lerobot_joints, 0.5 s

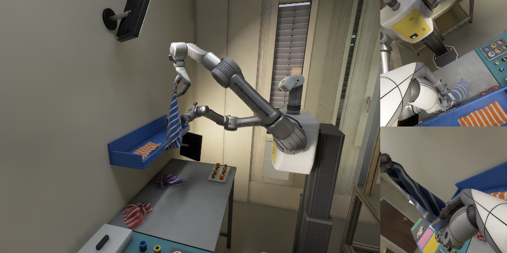R joints 61 39 -37 103 98 -39 62, 647 64 498, -43 88 -21, 90 44 0, 20, tips 16 32 134, 25 69 135, 6 68 135, -11 69 131. L joints 133 35 -98 52 139 -110 -126, 668 98 682, 53 7 -85, 84 12 53, 0, tips 18 -45 135, 26 -56 136, 7 -53 136, -11 -52 132. Torso joints 852. Base. Camera 216 1178 831, 31 -91 -28, -95 -32 -1
{"right_j1.pos": 61.2, "right_j2.pos": 39.5, "right_j3.pos": -36.9, "right_j4.pos": 103.2, "right_j5.pos": 98.5, "right_j6.pos": -39.4, "right_j7.pos": 62.3, "right_grip.pos": 20, "right_thumb_x.pos": 15.5, "right_thumb_y.pos": 31.9, "right_thumb_z.pos": 133.7, "right_index_x.pos": 24.6, "right_index_y.pos": 68.7, "right_index_z.pos": 135.2, "right_middle_x.pos": 6.5, "right_middle_y.pos": 68.3, "right_middle_z.pos": 135.2, "right_ring_x.pos": -11.4, "right_ring_y.pos": 68.8, "right_ring_z.pos": 131.5, "left_j1.pos": 133.1, "left_j2.pos": 35.0, "left_j3.pos": -98.3, "left_j4.pos": 52.1, "left_j5.pos": 138.6, "left_j6.pos": -109.6, "left_j7.pos": -126.1, "left_grip.pos": 0, "left_thumb_x.pos": 17.6, "left_thumb_y.pos": -45.3, "left_thumb_z.pos": 134.6, "left_index_x.pos": 26.2, "left_index_y.pos": -55.7, "left_index_z.pos": 135.8, "left_middle_x.pos": 6.5, "left_middle_y.pos": -53.2, "left_middle_z.pos": 136.4, "left_ring_x.pos": -11.2, "left_ring_y.pos": -51.6, "left_ring_z.pos": 131.6, "t1.pos": 852.4, "forward.pos": 0.0, "left.pos": 0.0, "turn_left.pos": 0.0}

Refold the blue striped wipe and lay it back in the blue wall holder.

{"right_j1.pos": 61.2, "right_j2.pos": 39.5, "right_j3.pos": -36.9, "right_j4.pos": 103.2, "right_j5.pos": 98.5, "right_j6.pos": -39.4, "right_j7.pos": 62.3, "right_grip.pos": 7, "right_thumb_x.pos": 15.9, "right_thumb_y.pos": 37.1, "right_thumb_z.pos": 134.8, "right_index_x.pos": 24.6, "right_index_y.pos": 60.1, "right_index_z.pos": 135.3, "right_middle_x.pos": 6.5, "right_middle_y.pos": 58.7, "right_middle_z.pos": 135.2, "right_ring_x.pos": -11.4, "right_ring_y.pos": 58.2, "right_ring_z.pos": 131.5, "left_j1.pos": 133.1, "left_j2.pos": 35.0, "left_j3.pos": -98.3, "left_j4.pos": 52.2, "left_j5.pos": 138.6, "left_j6.pos": -109.6, "left_j7.pos": -126.1, "left_grip.pos": 0, "left_thumb_x.pos": 20.1, "left_thumb_y.pos": -68.3, "left_thumb_z.pos": 125.2, "left_index_x.pos": 22.3, "left_index_y.pos": -42.6, "left_index_z.pos": 130.4, "left_middle_x.pos": 5.7, "left_middle_y.pos": -45.0, "left_middle_z.pos": 132.4, "left_ring_x.pos": -11.2, "left_ring_y.pos": -51.8, "left_ring_z.pos": 131.4, "t1.pos": 852.4, "forward.pos": 0.1, "left.pos": 0.0, "turn_left.pos": 0.0}
